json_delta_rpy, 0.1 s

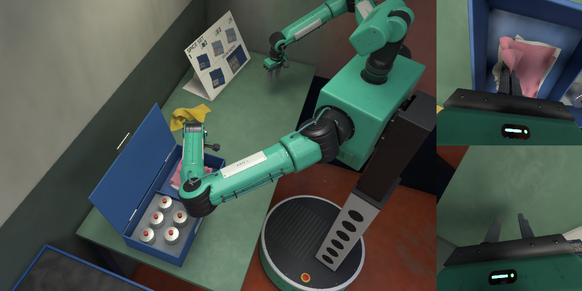R 554 -248 978, -1 0 -100, 26 96 0, 38. L 506 374 911, -3 7 -100, -34 94 7, 3. Base. Camera -140 946 2135, 42 -46 -78, -75 -66 -1

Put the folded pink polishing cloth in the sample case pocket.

{"left": {"position": {"x": 1.8, "y": -2.1, "z": -3.9}, "rotation": {"roll": -0.9, "pitch": 0.0, "yaw": 0.1}, "grip": 0.00}}
